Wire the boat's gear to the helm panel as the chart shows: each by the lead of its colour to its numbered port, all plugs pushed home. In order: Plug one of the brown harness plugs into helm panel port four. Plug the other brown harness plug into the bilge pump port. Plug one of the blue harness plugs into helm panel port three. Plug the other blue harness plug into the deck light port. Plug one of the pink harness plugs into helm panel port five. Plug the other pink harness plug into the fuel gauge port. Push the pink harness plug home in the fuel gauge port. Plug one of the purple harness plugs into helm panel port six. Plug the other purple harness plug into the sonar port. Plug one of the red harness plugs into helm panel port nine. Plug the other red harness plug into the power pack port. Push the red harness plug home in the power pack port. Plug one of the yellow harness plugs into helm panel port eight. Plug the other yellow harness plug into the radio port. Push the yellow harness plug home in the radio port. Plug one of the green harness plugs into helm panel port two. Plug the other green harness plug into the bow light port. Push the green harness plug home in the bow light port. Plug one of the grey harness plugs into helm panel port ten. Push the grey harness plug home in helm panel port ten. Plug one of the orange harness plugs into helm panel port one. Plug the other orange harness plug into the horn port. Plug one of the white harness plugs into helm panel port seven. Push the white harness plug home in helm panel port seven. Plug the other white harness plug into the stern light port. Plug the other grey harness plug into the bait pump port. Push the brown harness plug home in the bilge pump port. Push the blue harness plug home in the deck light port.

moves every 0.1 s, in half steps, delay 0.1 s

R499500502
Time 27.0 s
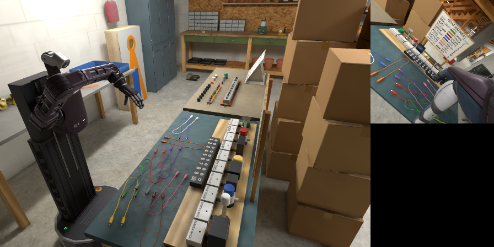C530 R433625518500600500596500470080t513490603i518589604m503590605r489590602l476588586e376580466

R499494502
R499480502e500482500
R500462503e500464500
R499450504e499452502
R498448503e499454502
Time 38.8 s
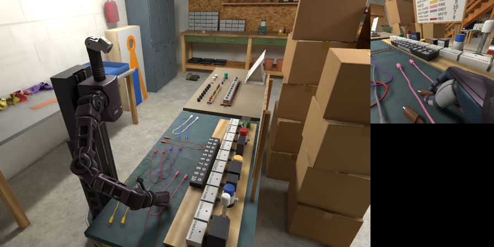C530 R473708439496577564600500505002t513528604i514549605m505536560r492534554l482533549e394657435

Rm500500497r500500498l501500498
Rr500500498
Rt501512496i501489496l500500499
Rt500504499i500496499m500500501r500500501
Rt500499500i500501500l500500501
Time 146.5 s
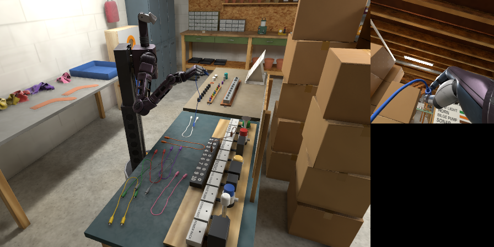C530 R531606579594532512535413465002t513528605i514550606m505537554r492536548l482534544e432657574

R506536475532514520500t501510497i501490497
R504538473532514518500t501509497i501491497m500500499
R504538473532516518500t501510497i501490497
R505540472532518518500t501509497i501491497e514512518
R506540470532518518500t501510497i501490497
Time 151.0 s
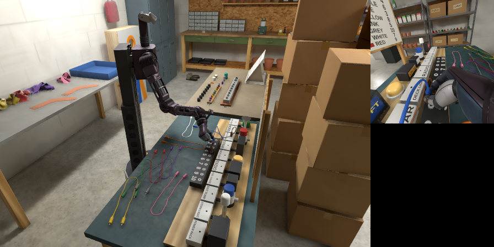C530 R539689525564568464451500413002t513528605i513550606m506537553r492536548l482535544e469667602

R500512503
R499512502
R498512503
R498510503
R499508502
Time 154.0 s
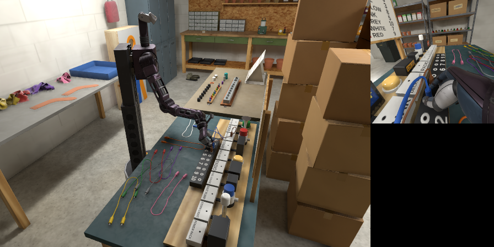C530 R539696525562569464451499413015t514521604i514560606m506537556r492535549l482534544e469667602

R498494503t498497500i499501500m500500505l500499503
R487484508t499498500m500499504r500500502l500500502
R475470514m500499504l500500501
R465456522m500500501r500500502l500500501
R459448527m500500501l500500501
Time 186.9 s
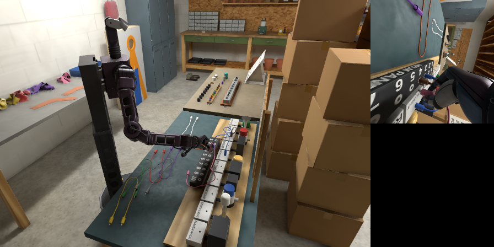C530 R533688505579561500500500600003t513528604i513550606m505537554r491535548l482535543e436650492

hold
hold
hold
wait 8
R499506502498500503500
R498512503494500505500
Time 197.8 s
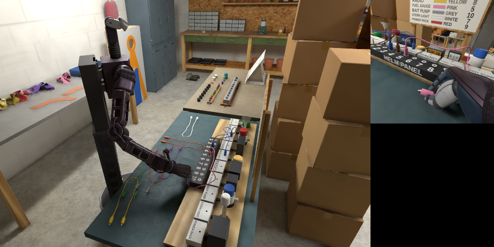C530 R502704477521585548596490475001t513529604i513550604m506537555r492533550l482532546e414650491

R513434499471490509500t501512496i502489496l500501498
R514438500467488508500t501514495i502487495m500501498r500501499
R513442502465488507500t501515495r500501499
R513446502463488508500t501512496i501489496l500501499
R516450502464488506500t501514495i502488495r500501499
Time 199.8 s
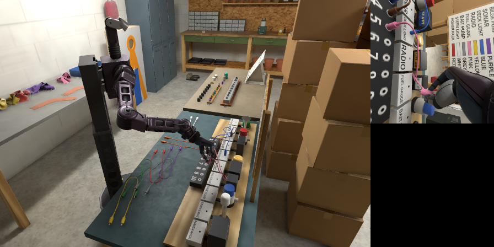C530 R530675463518575437597499526002t514529604i513551605m506538553r491536548l482535543e438622476

R532540486470488491500t501514495i502487495
R526546491476490493500t501516494i502486494
R518548496i502486495
R511542498496496499500
R504528501
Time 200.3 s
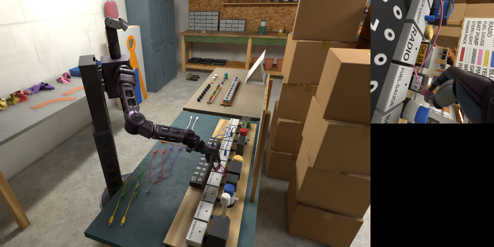C530 R537686459527560425594500534001t514530604i513550605m506538552r491536547l482535543e442634483

R502514501t501510497i502490497
Rt500506498i501494498
Rm500500501
hold
Rr500499500l500500501
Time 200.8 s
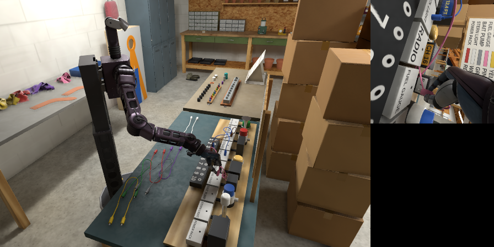C530 R538688459527560425594500535002t514529604i513551605m506538553r492536547l482535543e443635484

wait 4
R497500500
hold
hold
hold
R498504503495500494500
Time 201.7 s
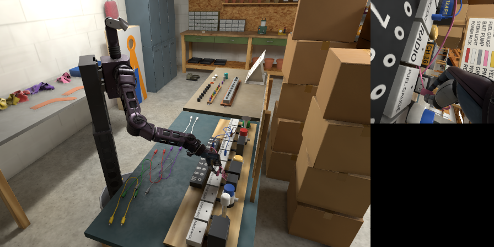C530 R538689459527560425594500535002t514529604i513551605m506538553r492535548l482535544e442635484

R498512503493500490500
R496518502491500491500t500507498i501493498
R496516502493500493500t500506498
R498514503
R500512503
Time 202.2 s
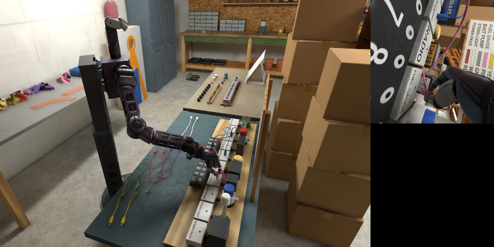C530 R537692459531554422594496535002t514529604i513551605m506538553r492535548l482535544e440643488

R500510503i501494498
R499508502
hold
R499502502t501508498i501492498
R499502502t501509497i501490497l500500499
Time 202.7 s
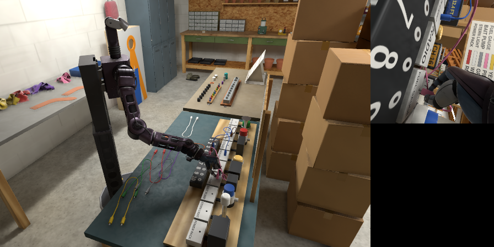C530 R538694459531554422594496535002t513529604i513551605m506538553r492535548l482535544e440645489

Rt502511496i502488496r500501500
Rt502514495i503484494
R496506502t503521491i504477490
R493512503t503522490i504477489
R492516501i504477489m500500499r500500499
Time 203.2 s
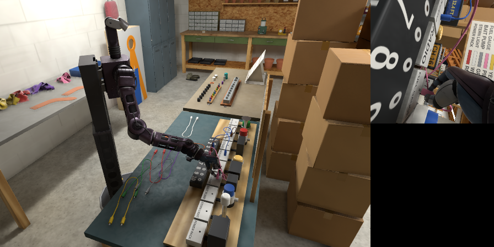C530 R537694460532554422594496535000t514531604i514550605m506538553r492536548l481535543e440645490

R491518499
R491518496t504521491
R492520494
R492520494
R492520494
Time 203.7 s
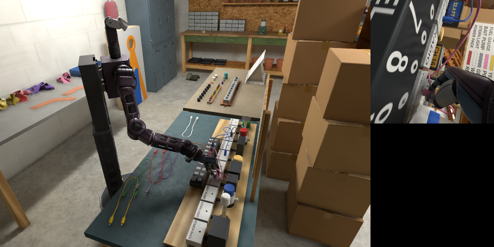C530 R536695460533553422593495535000t512533603i513551605m506538552r492536547l481535543e439647491

hold
R493518493
Rt504519491
hold
Rt504521489i505473487
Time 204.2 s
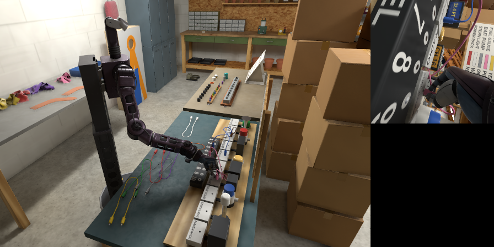C530 R536696460533553422593495536000t511534603i513551605m506538552r492536547l481535543e439647491

R496518495t505523488i506472485
R497520498i506471485
R495522497
R495518494t505519490i505474487
R494518491i506473486
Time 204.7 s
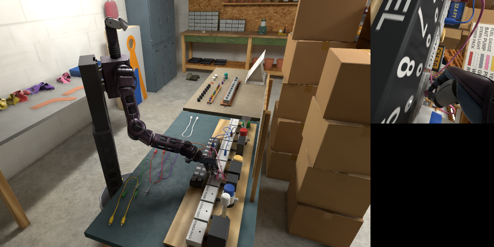C530 R536697460533554422593495535000t510537601i513550605m506538552r492536547l481535543e439648492

Rt506519489
hold
hold
R501504491t505515492i505475487m500500501r500500501l500500501
R506498495t503502499i502487495m500500502l500500502
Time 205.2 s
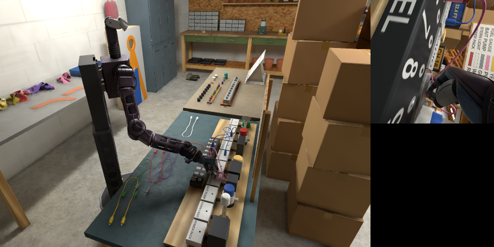C530 R536698461533554422593495536000t510539601i513551605m506538552r492536547l481535543e439648492

R506496495t502487503i500503500m499499506r500498504l501498505
Rt501482504i499510501m499499508r500498507l501498506
Rt501481503i499513501
Ri499511501m500500504l500500503
Rt500497500i500503500r500500502
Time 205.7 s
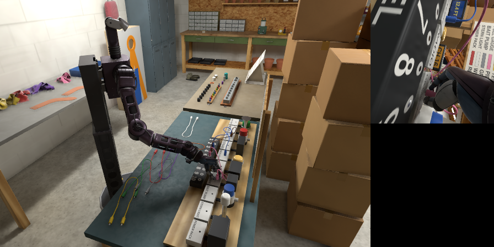C530 R537697459531554422594496535015t513520605i513559605m505536561r492534554l482533549e440647491

Ri500499500
R499498504m500500501
R502498504t500501500i500498500
hold
R500498503
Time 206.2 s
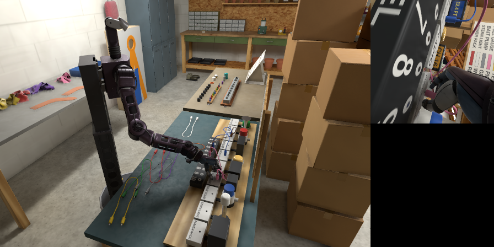C530 R537697460531554422594496535016t513519605i513560605m505536562r492534555l482533550e440647492

hold
hold
R497494508
R494488515
R494486518
R494488515
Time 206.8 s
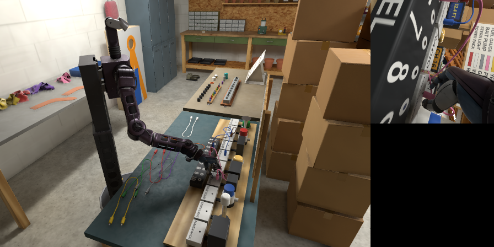C530 R536695462531554422594496535016t513519605i513559605m505536562r492534555l482533550e439647491

R496492509
hold
hold
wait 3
R500500500
hold
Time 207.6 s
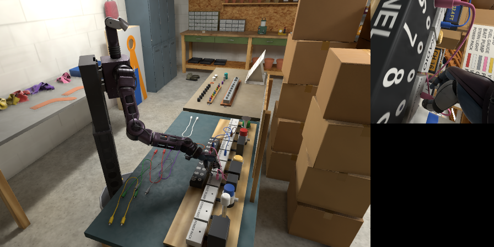C530 R536695463531554422594496535016t513519605i513559605m505536562r492534555l482533550e438646490

R500500500
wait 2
R503498492499500502500
R507496483498500503500
R508496481499500504500
R505496486499500504500
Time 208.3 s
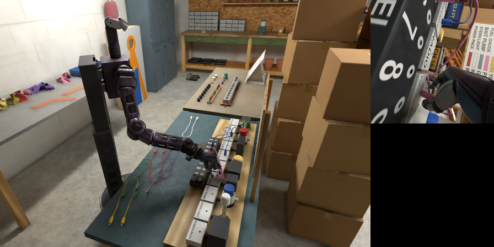C530 R537694460531554422594498535016t513519605i513559605m505536562r492534555l482533550e441645489

R503496492
hold
hold
Rt500505500i500495500
hold
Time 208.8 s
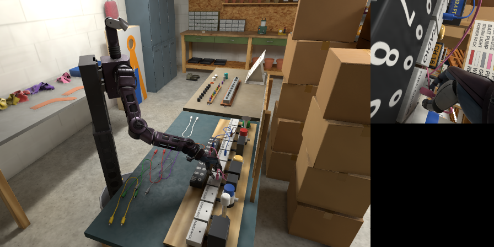C530 R538694459530554421594499535012t513522605i513557606m505536562r492534555l482533550e441644489

Rt500505500i500495500
Rt500504500i500494500
Rt500504500i500495500
Rt500504500i501494500
Rt500505500i500499500
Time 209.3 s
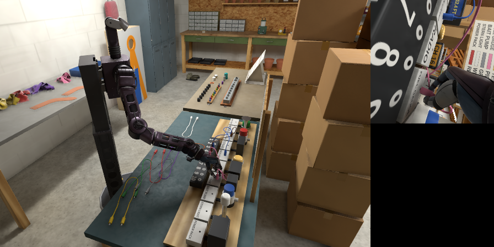C530 R538694459530554421594499535004t513527605i513551606m505536562r492534555l482533550e441644489

Rt500501499i501497499
R499498502t500507498i501491497m500500499r500500499l501500499
Rt501513495i502485494m500500497r500500497l501500498
Rt502516494i503482493
Rm500500497l500500498
Rm500500497r500500498l500500498
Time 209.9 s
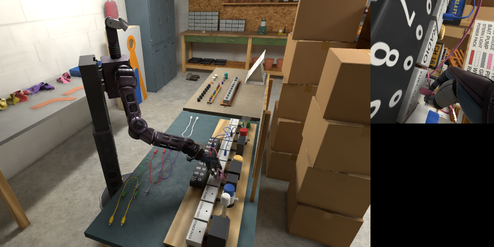C530 R538694459530554422594499535001t513529604i514549605m505536560r492534553l482533548e441644489

Rr500500498
Rm500500497r500500498l501500498
hold
Rm500500497r500500498l500500498
Rt501518493i502481492r500500498
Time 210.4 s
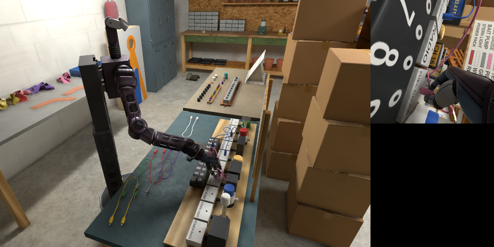C530 R538694459530554421594499535001t514529604i515549605m505537555r492534550l482533545e441644489

R498502503t502524490i504475488m500500498l500500498
R494504501t502524489i502474486m500501498r500501498l500501499
R493510500i500473486l500501499
R493512500t504523489
R493514500i505474487r499501499l500501499
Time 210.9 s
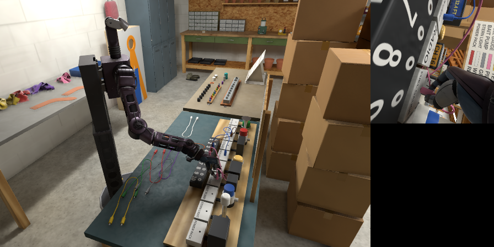C530 R537695459530554421594499535001t512530604i513550605m505538553r492535548l482534543e441644490

R492516497
R492518497
hold
hold
R494514498t505521491r500501500
hold
